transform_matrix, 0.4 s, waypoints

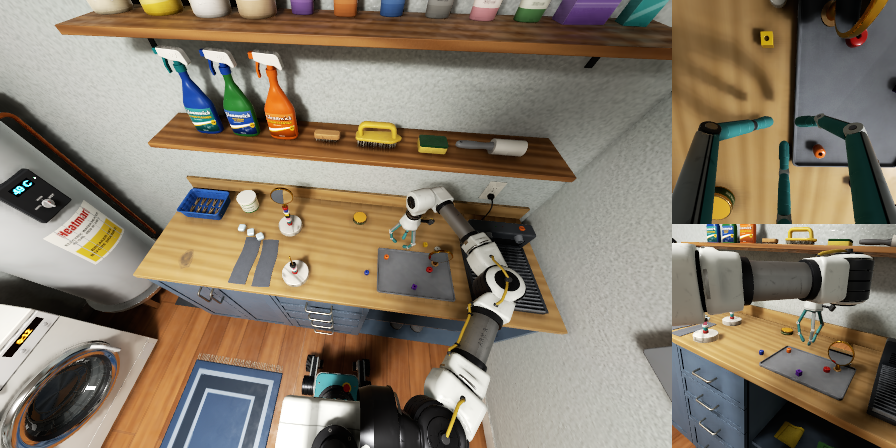R 673 -264 58, 0 0 -100, -84 54 0, 36, tips 0 -25 200, 21 13 199, -21 12 199. Camera 109 -2 967, 58 5 -82, 7 -100 0
matrix: -0.535 -0.845 -0.003 0.673 -0.845 0.535 0.002 -0.264 0.000 0.004 -1.000 0.058; gripper: 0.036; thumb: 0.000 -0.025 0.200; index: 0.021 0.013 0.199; middle: -0.021 0.012 0.199

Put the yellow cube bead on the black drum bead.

matrix: -0.490 -0.872 -0.001 0.693 -0.872 0.490 -0.001 -0.392 0.001 0.000 -1.000 0.044; thumb: 0.000 -0.024 0.199
